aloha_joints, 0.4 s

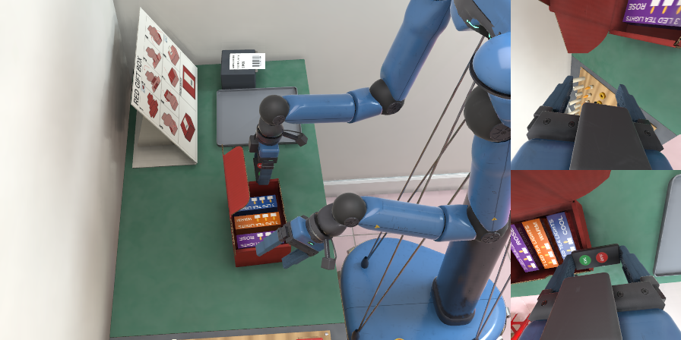R joints -16 9 99 -2 -99 12, 505 -107 109, 16 0 -99, 5 -100 1, 84. L joints -2 -16 124 -5 -60 -84, 494 220 177, 74 5 -67, -67 -4 -74, 82. Torso joints 759. Base. Camera 549 1071 1529, -1 -64 -77, -100 5 -3
[-0.028, -0.284, 2.164, -0.085, -1.044, -1.469, 0.87, -0.273, 0.150, 1.724, -0.043, -1.722, 0.209, 0.90, 0.759, 0.000, 0.000, 0.000]

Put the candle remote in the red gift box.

[-0.027, -0.284, 2.164, -0.084, -1.043, -1.470, 0.87, -0.493, 0.247, 1.584, -0.062, -1.688, 0.415, 0.87, 0.759, 0.000, 0.000, 0.000]
